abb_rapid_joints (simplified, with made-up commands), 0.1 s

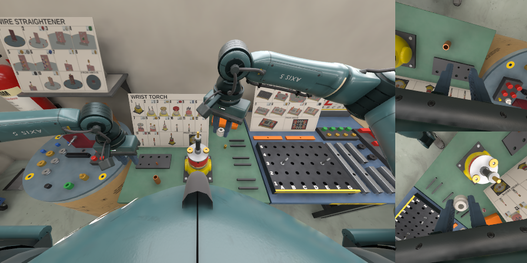R joints 89 29 -81 112 -87 99 -66, 385 -75 332, 0 -1 -100, 52 85 -1, 25. L joints 93 64 -108 129 -99 77 -114, 341 242 218, 0 0 -100, -1 100 0, 30. Torso joints 499. Base. Head 0 49. Camera 107 0 644, 66 0 -75, 0 -100 0
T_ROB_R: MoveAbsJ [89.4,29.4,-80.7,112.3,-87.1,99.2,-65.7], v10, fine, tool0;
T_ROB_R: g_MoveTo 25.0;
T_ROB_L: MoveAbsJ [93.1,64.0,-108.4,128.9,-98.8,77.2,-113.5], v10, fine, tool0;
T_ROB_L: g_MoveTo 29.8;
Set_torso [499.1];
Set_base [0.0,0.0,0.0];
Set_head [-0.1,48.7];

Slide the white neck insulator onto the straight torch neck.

T_ROB_R: MoveAbsJ [89.4,21.0,-81.6,104.0,-88.6,98.8,-66.2], v400, fine, tool0;
T_ROB_R: g_MoveTo 0.0;
T_ROB_L: MoveAbsJ [92.8,64.0,-108.6,128.8,-99.2,76.8,-113.5], v20, fine, tool0;
Set_torso [502.1];
Set_head [-0.1,48.6];
